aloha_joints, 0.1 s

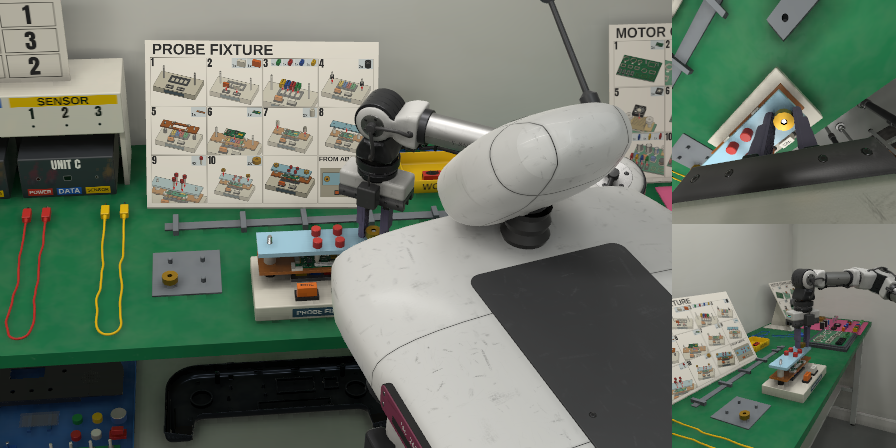R joints 67 111 -81 110 -68 91 91, 681 -64 106, 1 -1 -100, -72 -69 0, 26. Torso joints 500. Camera -642 568 1205, 74 -32 -60, -37 -93 3
[1.170, 1.929, -1.419, 1.928, -1.192, 1.581, 1.595, 0.23, 0.500]

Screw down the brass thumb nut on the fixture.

[1.172, 1.947, -1.430, 1.928, -1.180, 1.565, 1.705, 0.20, 0.500]
